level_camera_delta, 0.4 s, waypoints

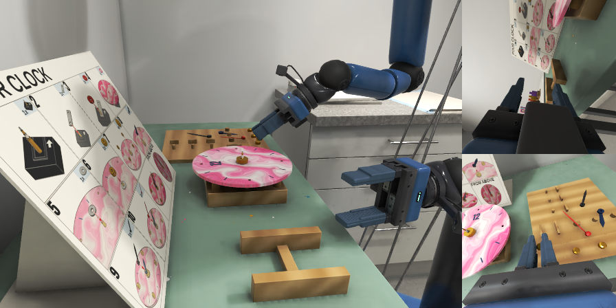R 73 238 776, -78 62 -6, -7 0 100, 13. L 183 236 431, -94 0 -33, 0 100 0, 60. Base. Camera 1157, 0 36 93, 100 -1 0

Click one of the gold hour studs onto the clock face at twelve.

R416468372501482500487 L499500500 B500500500
